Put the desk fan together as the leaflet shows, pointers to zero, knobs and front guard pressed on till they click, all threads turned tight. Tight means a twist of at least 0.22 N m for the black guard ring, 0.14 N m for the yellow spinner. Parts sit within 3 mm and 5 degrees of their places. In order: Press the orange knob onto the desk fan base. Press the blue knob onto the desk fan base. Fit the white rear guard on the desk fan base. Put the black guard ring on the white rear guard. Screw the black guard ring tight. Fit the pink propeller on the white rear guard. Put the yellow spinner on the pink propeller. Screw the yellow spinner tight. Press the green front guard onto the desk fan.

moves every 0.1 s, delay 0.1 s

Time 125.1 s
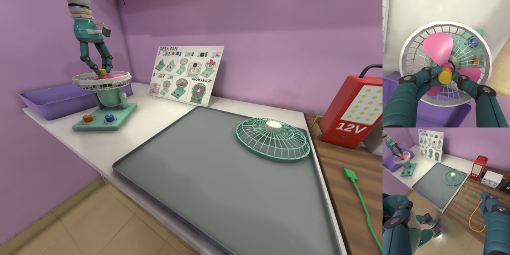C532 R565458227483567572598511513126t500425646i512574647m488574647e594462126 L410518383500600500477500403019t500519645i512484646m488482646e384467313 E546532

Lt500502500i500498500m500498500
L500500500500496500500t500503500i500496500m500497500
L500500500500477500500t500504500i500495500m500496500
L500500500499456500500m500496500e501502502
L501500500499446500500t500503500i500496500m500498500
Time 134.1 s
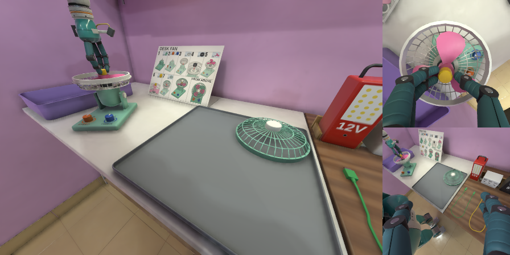C532 R565458227483567572598511513126t500425646i512574647m488574647e594461126 L410518383500600500539500408032t500525645i512477647m488476647e384467313 E546532

L500500501500449500500
L500500501500448500500
L500500501500448499500
L500500500500448499500e499504501
L499500500500448500500
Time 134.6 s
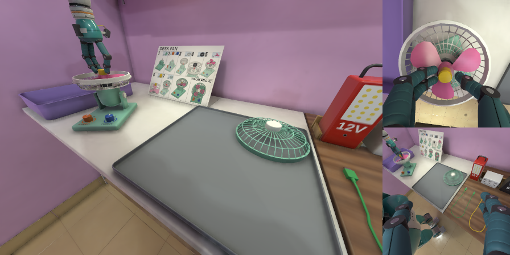C532 R565458227483567572598511513126t500425646i512574647m488574647e594461126 L410518383500600500598500480033t500525646i512476647m488476647e384467313 E546532

L500500501500448500500
L500500501500448500500
L500500500500448499500
L499500500500448499500
L499500500499447500500
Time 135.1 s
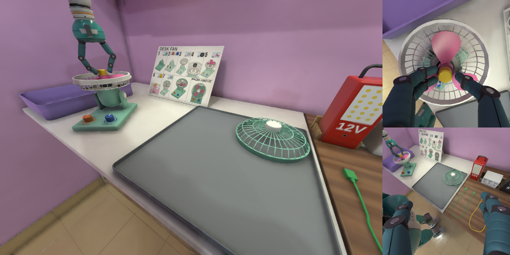C532 R565459227483567572598511513126t500425646i512574647m488574647e594462126 L410518383500600501572500570033t500525646i512476647m488476647e384467313 E546532

L499500500499452500500e501503501
L500500500500470500500
L500500500500489500500
hold
L500500500500500500500
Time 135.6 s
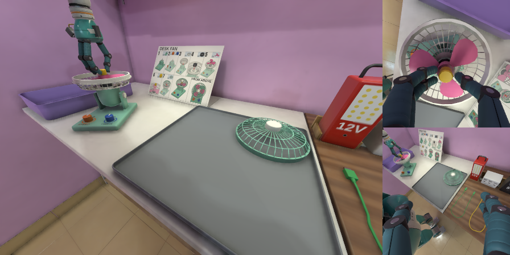C532 R565458227483567572598511513126t500425646i512574647m488574647e594461126 L409517383500600500523500597033t500525646i512476647m488476647e384468314 E546532

Lt500495500i500504500m500505500
L500500500500501500500i500505500m500506500
L500500500500502500500t500494500i500505500
L500500500500502500500t500494500i500505500m500506500
Lt500499500i500505500m500506500
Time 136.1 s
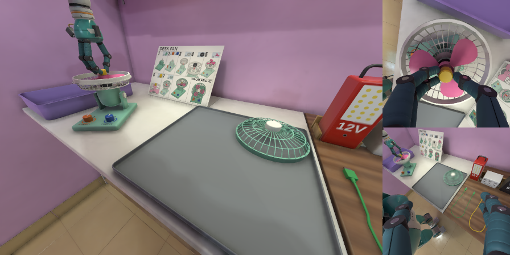C532 R565458227483567572598511513126t500425646i512574647m488574647e594461126 L409518383500600500525500597022t500520646i512481647m488482647e384468314 E546532

Li500505500m500503500
Lt500497499i500501500m500502499
Lt500492498i500502499m500504498
Lt500488496i500505498m500507497
Lt500487495i500507497m500508497
L500500500500504500500t500489496
L500500500500524500500t500489496m500509497
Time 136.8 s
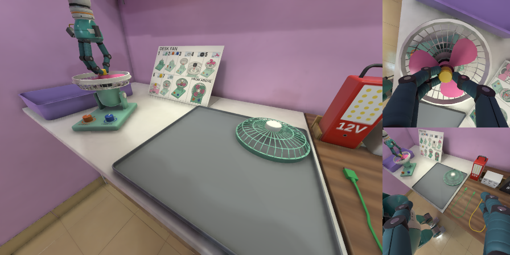C532 R565458227483567572598511513126t500425646i512574647m488574647e594461126 L409518383500600500526500597018t500518646i512483646m488483647e385468314 E546532

L500499500500546500500i500507498
L500499499500557500500
L501499499501559500500
L501500500501559500500
L500499500500555500500
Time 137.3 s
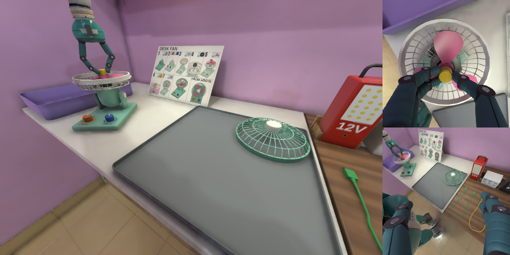C532 R565458227483567572598511513126t500425646i512574647m488574647e594461126 L410518383500600500591500541018t500518646i512483646m488484647e384467313 E546532

L500499500500534500500
L500499500500513500500
hold
hold
L501500500500510500500t500487495i500509497m500510497
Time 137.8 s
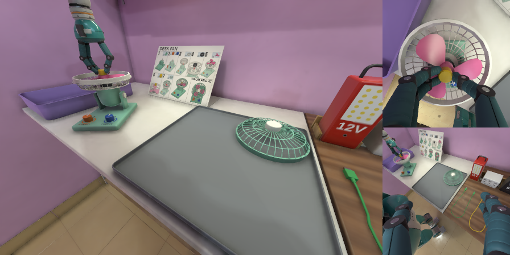C532 R565458227483567572598511513126t500425646i512574647m488574647e594461126 L410518383500600500600500499018t500518646i512483646m488484647e384467314 E546532

L501501500500521500500t500482492i500513495m500514495
L500501500500525500500t500481492i500514495
L500501500500525500500m500515494
L500501500500524500500
L500501500500524500500
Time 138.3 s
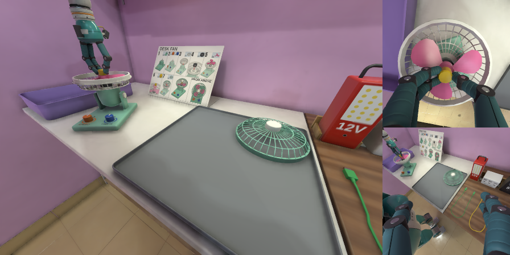C532 R565458227483567572598511513126t500425646i512574647m488574647e594461126 L410518383500600500592500462017t500517645i512483646m488484646e384466314 E546532

L500500500500525500500
L501500500500526500500
L501501500500526500500
L501501500500524500500
L501500500500515499500
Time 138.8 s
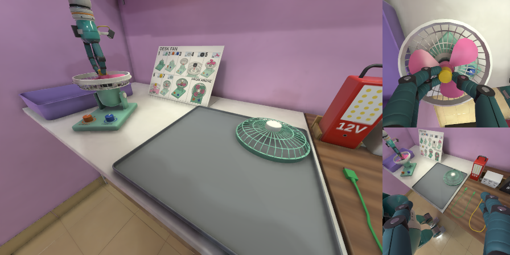C532 R565458227483567572598511513126t500425646i512574647m488574647e594461126 L410518383499600500569500427017t500517645i512483646m488484646e384466313 E546532

hold
hold
L501500501500500500500t500486494i500511496m500511496
L501499501500499500500t500495499i500504499m500504499
Lt500501500i500499500m500499500
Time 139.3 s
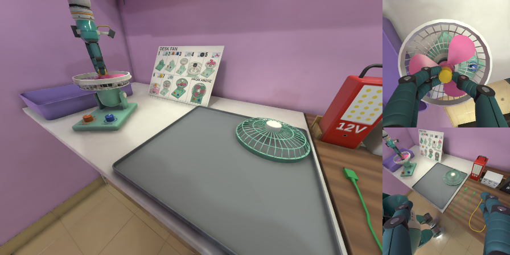C532 R565458227483567572598511513126t500425646i512574647m488574647e594461126 L410518383500600500559500420017t500517645i512483646m488484646e384466313 E546532

Lt500502500i500498500m500498500
Lt500503500i500497500m500496500
L502499500t500504500i500496500m500495500
L502497500t500512500i500488500m500486500
L504493499501501500500t500519500i500481500m500477499
L511487495504501501500t500524500i500476500m500472499
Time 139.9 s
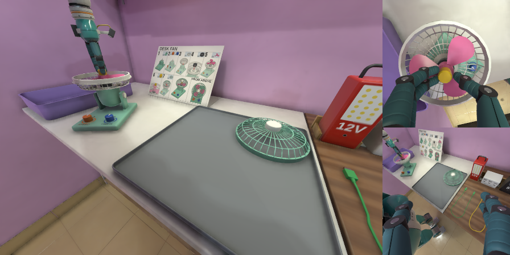C532 R565458227483567572598511513126t500425646i512574647m488574647e594461126 L410517383500600500559500420035t500527646i512474647m488474647e384466313 E546532

L521484491506500501500m500482500e494504494
L534487487511500500500m500492500e493510492
L546492483517499500500e491513491
L552502479521499499500i500499500
L555507478523499497500
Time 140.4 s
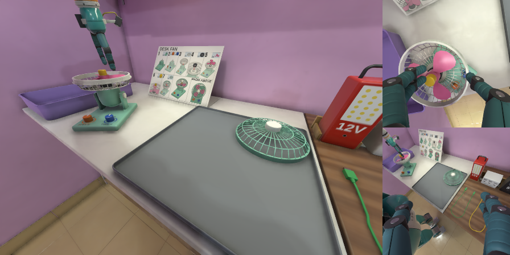C532 R565458227483567572598511513126t500425646i512574647m488574647e594461126 L427511377498598522559519422077t500547646i512454647m488453647e380471309 E546532

L556512477523500494500
L556512478522500492500
L556512478518501490500
L556512479513502488500
L556512480507502488500
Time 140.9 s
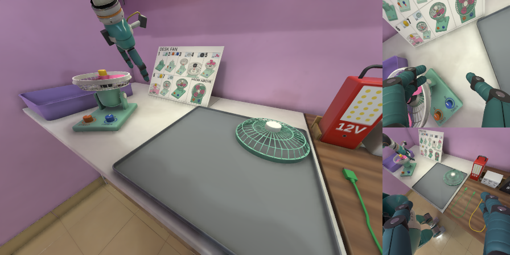C532 R565459227483567572598511513126t500425646i512574647m488574647e594462126 L458517366509581558563540434077t500548646i512454647m488453647e382474311 E546532

L556512480502502488500e527505524
L555512481499503489500e530520523
L556512481497503489500e535535521
L556510482495503490500e539541518
L556512481494503491500
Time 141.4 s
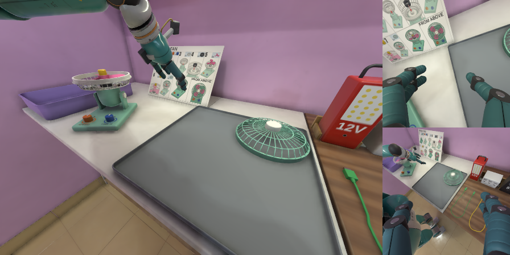C532 R565458227483567572599511513126t500425646i512574647m488574647e594461126 L488523356528576559568527432077t500548646i512454647m488453647e400486323 E546532

L556511481492502494500
L556510482489502496500
L556510483485502501500
L557510483482501505500
L558510483480500510500
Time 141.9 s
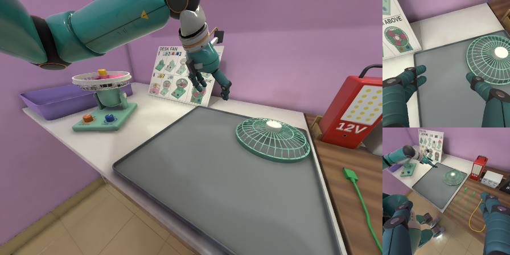C532 R565458227483567572599511513126t500425646i512574647m488574647e594461126 L516529347535583544567510427077t500548646i512454647m488453647e424500329 E546532

L557510483479500513500e582502499
L557509483481500514500
L554510483484499515500e577481491
L548508485487498514500e568476488
L541506489491498511500
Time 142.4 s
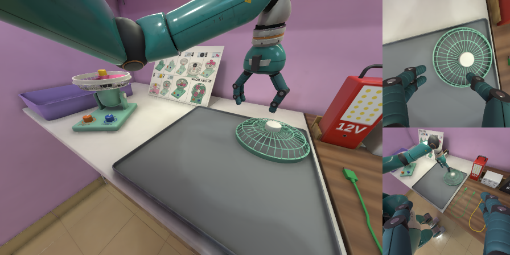C532 R565459227483567572599511513126t500425646i512574647m488574647e594461126 L549535335510599508567500426077t500548646i512454647m488453647e475495327 E546532

L528505492494499507500
L515503496497500503500
L506502499499500501500
hold
hold
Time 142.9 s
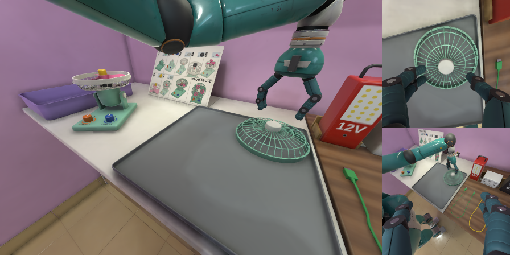C532 R565458230483567572599511513126t500425646i512574647m488574647e594461129 L559537334500600499568500426077t500548646i512454647m488453647e487491324 E546532

hold
hold
hold
L500501501
hold
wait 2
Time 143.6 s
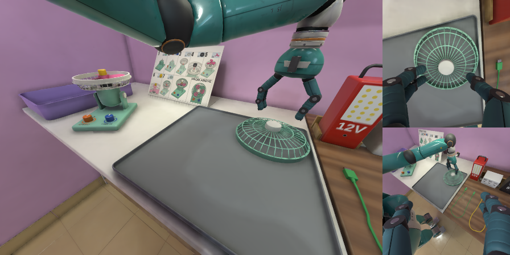C532 R565458227483567572598511513126t500425646i512574647m488574647e594461126 L560537332500600500568500427077t500548646i512454647m488453647e487491322 E546532

L500503500t500495500i500505500m500505500
L500506500
L500510500m500505500
L500512500t500496500i500505500m500505500
L500514500t500496500i500505500m500505500
L500515500t500496500i500505500m500505500
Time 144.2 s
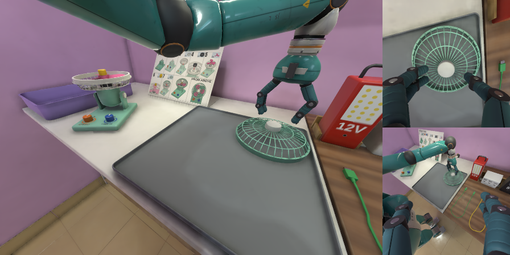C532 R565458227483567572598511513126t500425646i512574647m488574647e594461126 L560542332500600500568500427066t500542646i512459647m488459647e487493321 E546532

L500514500t500495500i500505500m500505500
L500512500t500495500i500505500m500505500
L500509500t500495500i500505500m500505500
L500507500t500495500i500505500m500505500
Lt500495500i500505500m500505500
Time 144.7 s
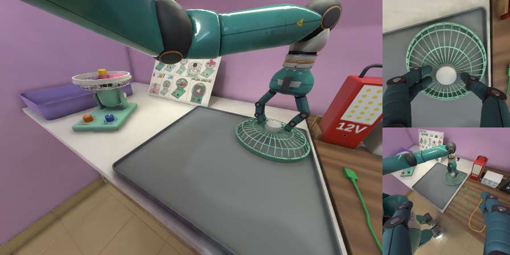C532 R565458227483567572598511513126t500425646i512574647m488574647e594461126 L560548332500600500568500427053t500536646i512466647m488466647e486495320 E546532

Lt500494500i500505500m500505500
Lt500494500i500505500m500505500
L500500500t500494500i500506500m500505500
Lt500494500i500506500m500505500
Lt500499500i500506500m500505500
